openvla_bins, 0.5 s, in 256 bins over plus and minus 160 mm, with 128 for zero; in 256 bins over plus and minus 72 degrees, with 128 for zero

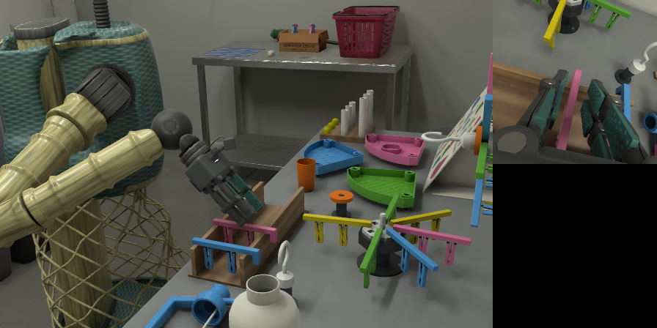R 2 95 1159, 69 73 -4, -41 34 -85, 30. Camera 615, -5 -93 -36

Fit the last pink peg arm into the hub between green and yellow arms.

134 157 137 128 129 128 67
